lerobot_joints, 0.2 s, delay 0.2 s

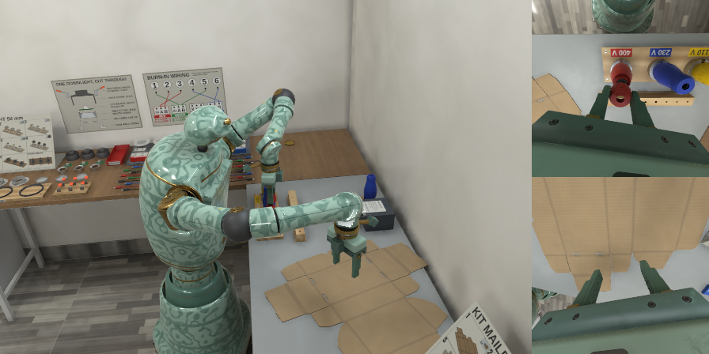R joints 124 37 -109 62 -110 112 -61, 639 -320 181, 1 1 -100, 73 -68 0, 66. L joints 138 22 -103 128 141 -86 124, 349 53 163, -1 0 -100, -2 100 0, 35. Torso joints 209. Base. Camera 655 -1305 1045, -20 85 -49, 98 20 -6
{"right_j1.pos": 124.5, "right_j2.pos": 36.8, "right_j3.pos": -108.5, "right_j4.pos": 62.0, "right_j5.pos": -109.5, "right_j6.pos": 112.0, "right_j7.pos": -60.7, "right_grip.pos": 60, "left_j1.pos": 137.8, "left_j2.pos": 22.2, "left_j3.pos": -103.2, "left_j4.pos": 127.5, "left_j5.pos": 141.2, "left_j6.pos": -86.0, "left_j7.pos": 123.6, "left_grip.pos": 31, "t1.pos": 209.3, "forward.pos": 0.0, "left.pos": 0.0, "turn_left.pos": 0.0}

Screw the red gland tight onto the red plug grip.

{"right_j1.pos": 124.5, "right_j2.pos": 36.8, "right_j3.pos": -108.5, "right_j4.pos": 62.0, "right_j5.pos": -109.5, "right_j6.pos": 112.0, "right_j7.pos": -60.7, "right_grip.pos": 60, "left_j1.pos": 137.7, "left_j2.pos": 21.8, "left_j3.pos": -103.2, "left_j4.pos": 128.7, "left_j5.pos": 140.3, "left_j6.pos": -85.0, "left_j7.pos": 124.7, "left_grip.pos": 23, "t1.pos": 209.3, "forward.pos": 0.2, "left.pos": 0.1, "turn_left.pos": 0.0}
